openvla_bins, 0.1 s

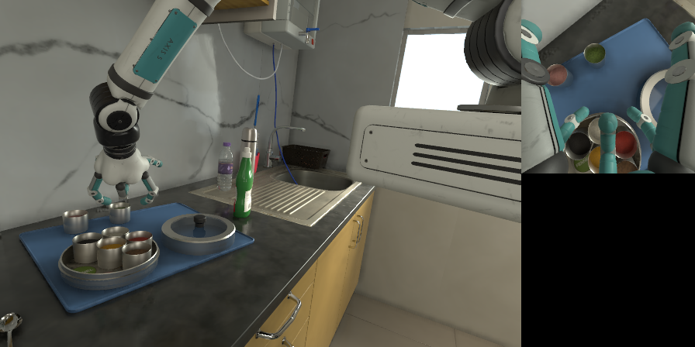R -317 52 711, -23 67 70, 71 61 -35, 104, tips 0 -118 127, 112 -36 130, 24 33 147, 12 -17 93, -39 -13 146. Base. Camera 1204, 9 -97 -22

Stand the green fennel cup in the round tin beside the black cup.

119 124 144 128 129 129 167 128 128 128 128 128 128 128 128 128 128 128 128 128 128 128 128 128 128
